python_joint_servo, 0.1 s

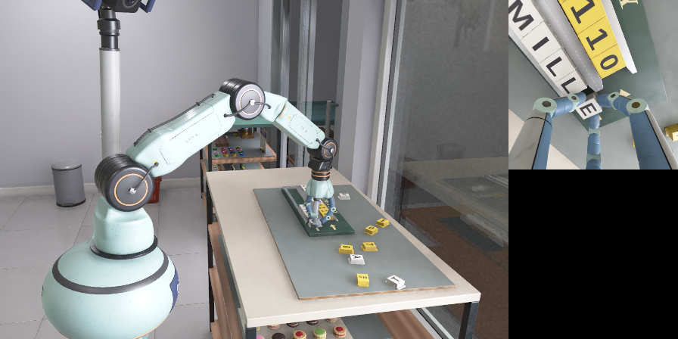R joints -21 52 71 -2 53 84, 582 221 39, 0 -1 -100, 47 -88 0, 25, tips 0 -21 147, 14 8 144, -20 13 146. Torso joints 320. Base. Camera 102 -1073 658, 19 93 -31, 98 -20 1
arm.servo_j([-0.361, 0.906, 1.243, -0.036, 0.932, 1.460])
arm.gripper.move(0.025)
arm.move_thumb(0.000, -0.021, 0.147)
arm.move_index(0.014, 0.008, 0.144)
arm.move_middle(-0.020, 0.013, 0.146)
torso.move(0.320)
base.move(0.000, 0.000, 0.000)

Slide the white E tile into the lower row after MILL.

arm.servo_j([-0.367, 0.912, 1.231, -0.035, 0.938, 1.466])
arm.gripper.move(0.024)
arm.move_middle(-0.020, 0.012, 0.147)
